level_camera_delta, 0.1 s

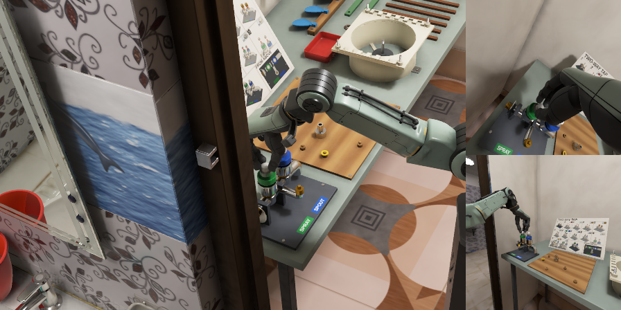R -54 1182 1224, 0 100 0, -85 -1 53, 12, tips 20 39 149, 31 70 150, 8 71 150, -13 49 72. Camera 1347, -7 68 73, 99 10 0

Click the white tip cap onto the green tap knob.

R500501500500500500505t500497500i500503500m500504500r500500500
